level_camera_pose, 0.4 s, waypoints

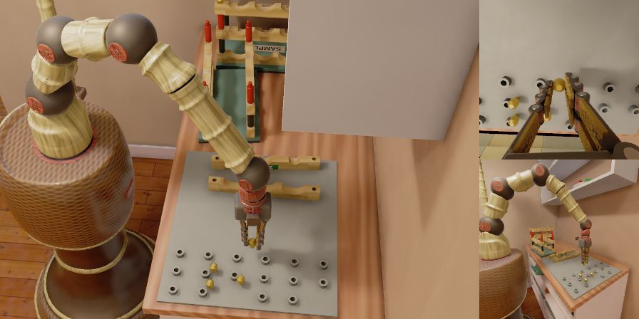R 26 1402 928, 0 100 0, 100 0 1, 20. Base. Camera 1484, 0 76 65, 100 1 0
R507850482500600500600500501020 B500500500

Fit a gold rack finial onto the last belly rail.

R533845509500600500600500501000
